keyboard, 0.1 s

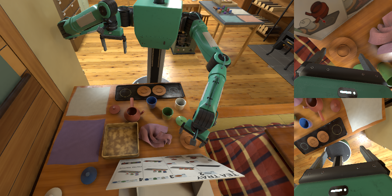R -176 412 715, 0 100 0, -98 0 18, 110. L 253 688 301, 0 100 1, -77 0 64, 110. Base. Camera 725, 2 76 65, 100 -2 0

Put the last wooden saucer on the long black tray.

L> f2
